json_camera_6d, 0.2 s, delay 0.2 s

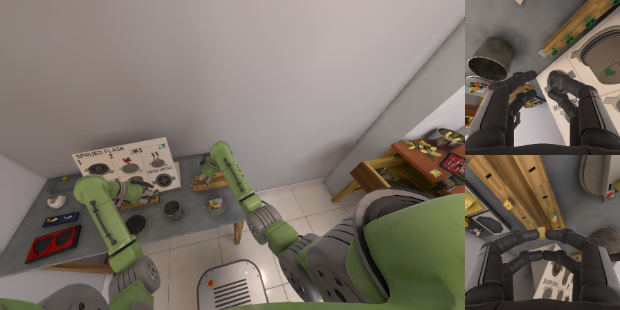R -149 112 816, -41 51 76, -21 76 -62, 7, tips 19 -12 131, 18 12 131, -18 6 129, -18 -6 129. L -376 172 716, 24 27 93, -81 -48 35, 19, tips 18 18 146, 18 -17 146, -18 -18 146, -18 18 146. Base. Camera 783, 0 -64 -77
{"right": {"position": [-0.149, 0.112, 0.816], "rotation": [0.888, 0.413, 0.204, -0.209, 0.756, -0.621], "gripper": 0.007, "thumb": [0.019, -0.012, 0.131], "index": [0.018, 0.012, 0.131], "middle": [-0.018, 0.006, 0.129], "ring": [-0.018, -0.006, 0.129]}, "left": {"position": [-0.376, 0.172, 0.716], "rotation": [-0.541, 0.834, -0.105, -0.806, -0.480, 0.346], "gripper": 0.019, "thumb": [0.018, 0.018, 0.146], "index": [0.018, -0.017, 0.146], "middle": [-0.018, -0.018, 0.146], "ring": [-0.018, 0.018, 0.146]}, "base": [0.000, 0.000, 0.000]}

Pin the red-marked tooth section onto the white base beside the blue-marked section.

{"right": {"position": [-0.138, 0.136, 0.797], "rotation": [0.789, 0.613, 0.042, -0.491, 0.670, -0.558], "gripper": 0.000, "thumb": [0.019, -0.008, 0.129], "index": [0.018, 0.006, 0.128], "middle": [-0.018, 0.004, 0.128], "ring": [-0.018, -0.004, 0.128]}, "left": {"position": [-0.376, 0.172, 0.717], "rotation": [-0.542, 0.834, -0.104, -0.806, -0.480, 0.345], "gripper": 0.020, "thumb": [0.018, 0.018, 0.146], "index": [0.018, -0.018, 0.146], "middle": [-0.018, -0.018, 0.146], "ring": [-0.018, 0.018, 0.146]}, "base": [0.000, 0.000, 0.000]}
